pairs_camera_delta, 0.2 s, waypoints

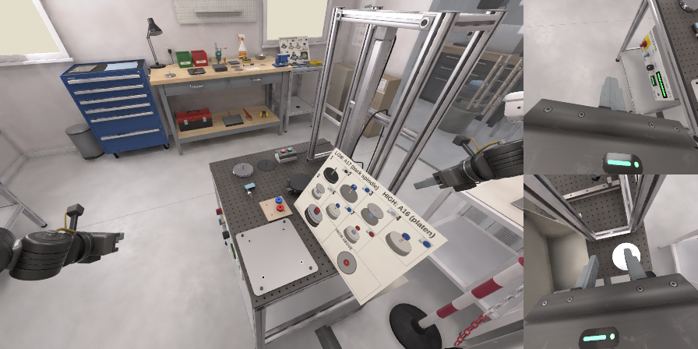R 524 28 656, -20 30 93, 93 -25 28, 46. L -427 185 609, 2 13 99, 100 2 -2, 0. Base. Camera 1478, 0 -76 -65

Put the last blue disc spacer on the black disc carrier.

R: position x=-44 y=-31 z=-48 rotation rx=+3.5 ry=+0.6 rz=+3.1 grip=-6 | L: position x=+0 y=+0 z=+0 | base forward=+0 left=+0 turn_left=+0.0
